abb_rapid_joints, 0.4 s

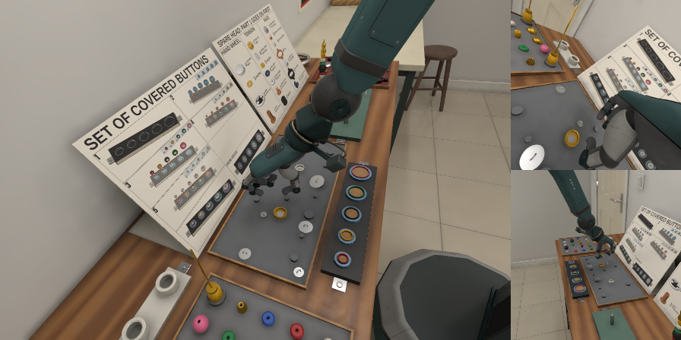R joints -39 51 104 -11 -1, 504 382 60, 0 -1 -100, 77 64 0, 23, tips 16 20 107, 16 73 108, 7 44 74. Torso joints 725. Camera 253 643 474, 55 -49 -68, -74 -67 -12
MoveAbsJ [-39.2,51.0,103.7,-11.4,-0.5], vmax, fine, tool0;
g_MoveTo 23.3;
Set_thumb [16.2,20.2,106.8];
Set_index [16.4,73.1,108.1];
Set_middle [6.5,43.8,73.9];
Set_torso [725.4];

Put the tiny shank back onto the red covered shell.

MoveAbsJ [-39.4,51.5,102.8,-11.3,-0.1], vmax, fine, tool0;
g_MoveTo 23.7;
Set_thumb [16.1,20.2,106.8];
Set_index [16.0,73.2,108.1];
Set_middle [6.6,43.7,73.6];
